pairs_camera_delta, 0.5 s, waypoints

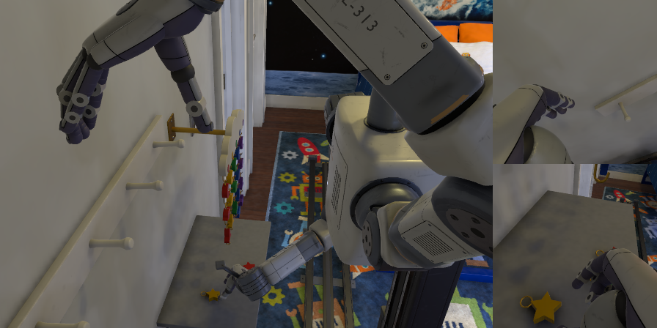R -68 389 1393, -51 66 55, 21 -52 83, 32, tips 15 15 124, 15 79 126, 7 44 74, -10 40 66, -21 39 59. L -101 -42 440, 0 85 53, 100 0 0, 96, tips 15 12 123, 21 -106 124, 4 -106 125, -13 -107 122, -28 -104 102. Base. Camera 1120, 0 -85 -53

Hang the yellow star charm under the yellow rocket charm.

R: position x=-20 y=+12 z=+11 rotation rx=-0.3 ry=+1.0 rz=-1.3 grip=-7 thumb thumb_x=+0 thumb_y=+5 thumb_z=+0 index index_x=-1 index_y=-5 index_z=+0 middle middle_x=+0 middle_y=+0 middle_z=+0 ring ring_x=+0 ring_y=+0 ring_z=-1 little little_x=+0 little_y=+0 little_z=-1 | L: position x=+1 y=+0 z=+0 | base forward=+0 left=+0 turn_left=+0.0
